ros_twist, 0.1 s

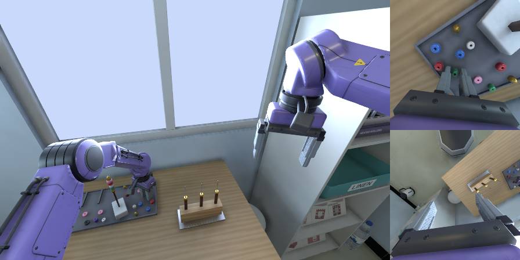R 479 -100 448, 0 0 -100, 0 100 0, 94. L 578 371 27, 0 0 -100, 22 98 0, 23. Base. Camera 138 22 698, 83 21 -51, 24 -97 0

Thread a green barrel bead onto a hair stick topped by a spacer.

right_twist: {linear: {x: 0.000, y: 0.000, z: 0.000}, angular: {x: 0.00, y: 0.00, z: 0.00}}
right_gripper: {position: 0.094}
left_twist: {linear: {x: 0.000, y: 0.001, z: -0.004}, angular: {x: 0.00, y: 0.00, z: 0.00}}
left_gripper: {position: 0.023}
cmd_vel: {linear: {x: 0.000, y: 0.000}, angular: {z: 0.00}}
